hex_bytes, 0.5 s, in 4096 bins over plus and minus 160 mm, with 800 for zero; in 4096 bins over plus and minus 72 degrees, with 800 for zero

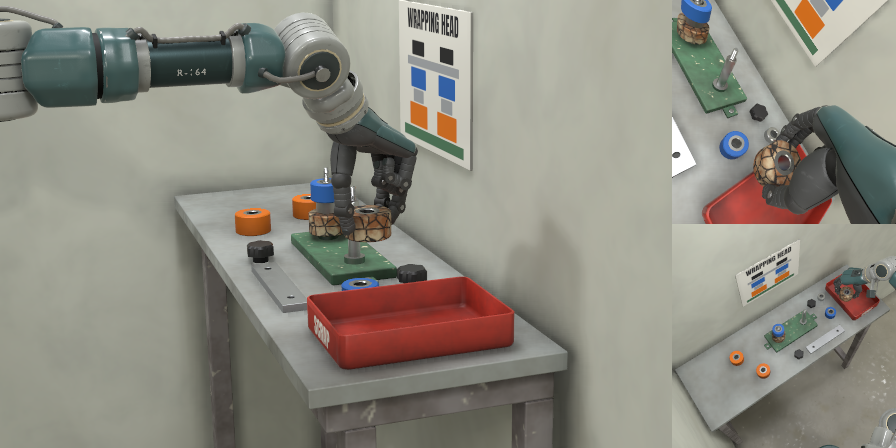R 27 330 1235, -1 100 0, 68 1 73, 47, tips 15 14 125, 24 76 125, 7 76 125, -10 42 56, -22 42 51. Base. Camera 455, -1 26 96, 100 3 0

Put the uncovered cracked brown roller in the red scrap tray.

5F8629C20800800800AA7800800800800800800800800800800800800800800800800800800
